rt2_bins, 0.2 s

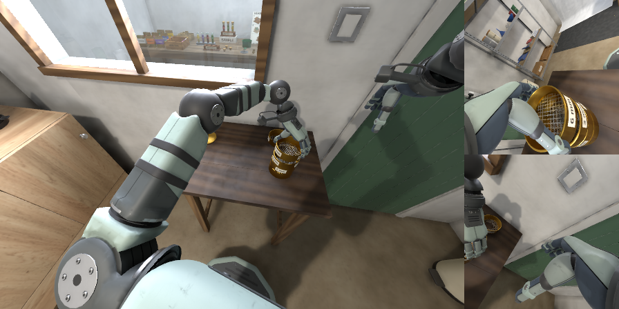R 551 -157 329, 0 0 -100, 100 0 0, 81, tips 13 -10 103, 18 89 104, 3 90 105, -11 90 102. L 554 -8 143, 0 0 -100, 26 97 0, 81, tips 13 17 99, 18 -92 102, 3 -90 105, -10 -88 103. Camera 126 31 557, 59 26 -77, 40 -92 0

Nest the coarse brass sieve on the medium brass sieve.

0 128 128 128 128 128 128 0 128 128 128 128 128 128 128 128 128 128 128 128 128 127 123 127 129 128 0 128 128 128 128 128 128 128 128 128 128 128 128
